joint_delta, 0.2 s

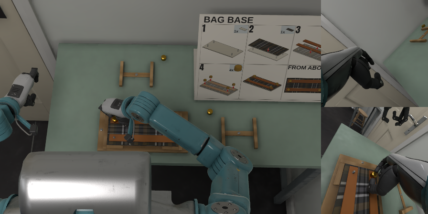R joints 44 14 -58 96 39 -66 0, 447 37 20, 0 0 -100, 50 87 0, 12, tips 17 28 106, 17 66 107, 6 44 74. L joints 38 70 -56 125 4 -44 72, 504 274 119, 41 -7 -91, -89 16 -42, 19, tips 17 -23 106, 17 -70 108, 6 -43 74. Torso joints 307. Base. Camera -52 -124 1310, 39 2 -92, 3 -100 -1

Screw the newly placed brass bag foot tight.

R499500500503499498503501t499500500i500500500m500500500 L500500500500500500500501t500500500i500500499m500500500 B500500500
